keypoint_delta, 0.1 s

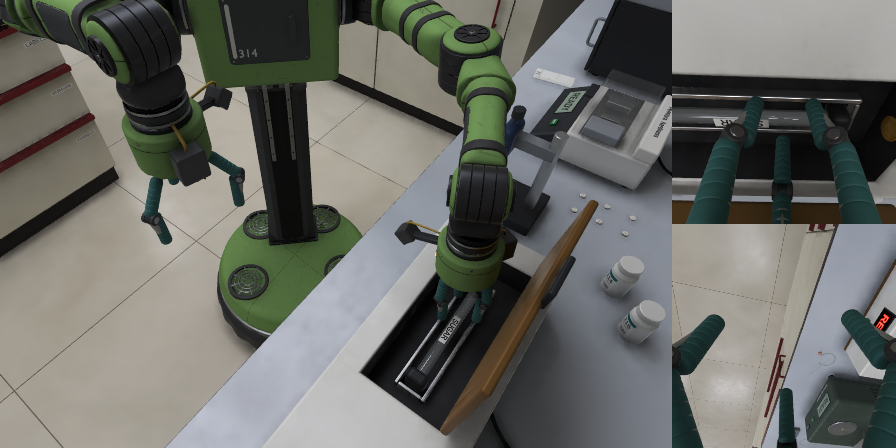R -182 452 401, 0 100 0, 99 0 13, 102. L 183 619 354, 8 99 -6, 14 5 99, 43. Camera 720, 0 77 64, 100 0 0

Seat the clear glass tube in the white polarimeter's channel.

R500500500 L497464503
